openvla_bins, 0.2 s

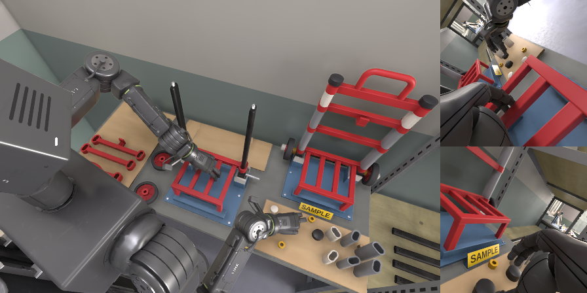R 235 244 789, 34 30 89, 94 -19 -30, 43, tips 13 11 105, 20 67 106, 6 67 105, -8 34 55, -18 33 50. L -51 99 851, 5 46 89, -93 -31 21, 69, tips 12 2 105, 21 -79 106, 5 -79 106, -9 -36 47, -18 -36 43. Base. Camera 890, 0 -56 -83

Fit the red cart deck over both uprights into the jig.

128 128 128 128 128 128 137 128 128 128 128 128 128 128 128 128 128 128 128 128 128 128 128 132 135 128 128 128 170 128 128 128 128 128 128 128 128 128 128 128 128 128 128 128 128 128 128
